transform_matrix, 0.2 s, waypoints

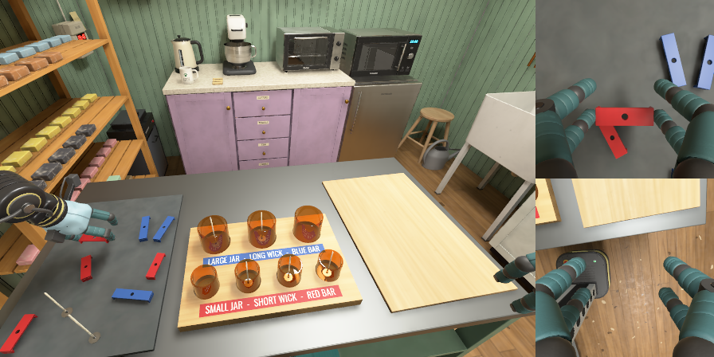R 283 -380 233, 20 -1 -98, -4 -100 0, 76, tips 19 -46 131, 19 46 131, -19 46 131, -19 -47 131. L 540 395 84, 44 0 -90, -2 -100 -1, 56, tips 19 36 131, 19 -36 131, -19 -39 131, -19 39 131. Base. Camera 138 -3 547, 78 -3 -62, -4 -100 0
right matrix: 0.978 -0.041 0.205 0.283 -0.039 -0.999 -0.011 -0.380 0.205 0.003 -0.979 0.233; gripper: 0.076; thumb: 0.019 -0.046 0.131; index: 0.019 0.046 0.131; middle: -0.019 0.046 0.131; ring: -0.019 -0.047 0.131
left matrix: 0.897 -0.022 0.441 0.540 -0.022 -1.000 -0.005 0.395 0.441 -0.006 -0.898 0.084; gripper: 0.056; thumb: 0.019 0.036 0.131; index: 0.019 -0.036 0.131; middle: -0.019 -0.039 0.131; ring: -0.019 0.039 0.131
base: 0.000 0.000 0.000

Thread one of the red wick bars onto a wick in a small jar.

right matrix: 0.978 -0.041 0.205 0.283 -0.039 -0.999 -0.011 -0.381 0.205 0.002 -0.979 0.233; thumb: 0.018 -0.046 0.132; index: 0.019 0.048 0.131; middle: -0.019 0.048 0.131
left matrix: 0.898 -0.040 0.438 0.518 -0.036 -0.999 -0.017 0.283 0.438 -0.001 -0.899 0.104; gripper: 0.057; thumb: 0.019 0.037 0.131; middle: -0.019 -0.033 0.131; ring: -0.019 0.033 0.131
base: 0.001 0.000 0.000
